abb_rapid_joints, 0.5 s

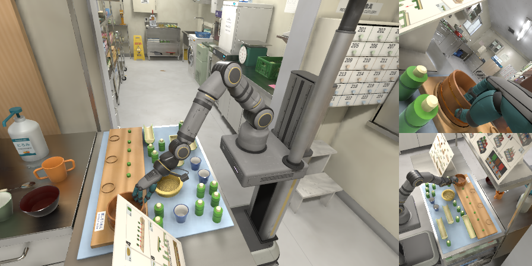R joints -5 38 18 108 8 -19 -18, 568 212 64, 27 13 -95, 88 37 30, 0, tips 13 32 104, 18 44 105, 3 44 105. Torso joints 580. Base. Camera 534 706 651, -25 -81 -54, -97 25 6
MoveAbsJ [-4.7,37.8,18.0,107.5,8.0,-18.6,-17.7], vmax, fine, tool0;
g_MoveTo 0.0;
Set_thumb [13.1,31.6,103.9];
Set_index [18.5,43.8,105.4];
Set_middle [3.2,44.5,105.1];
Set_torso [579.7];
Set_base [0.0,0.0,0.0];

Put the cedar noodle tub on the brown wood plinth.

MoveAbsJ [-4.4,38.8,18.2,107.6,7.5,-19.8,-17.6], vmax, fine, tool0;
Set_thumb [14.1,40.1,100.9];
Set_index [17.4,37.9,102.8];
Set_middle [3.4,40.5,103.3];
Set_base [0.2,0.2,0.0];
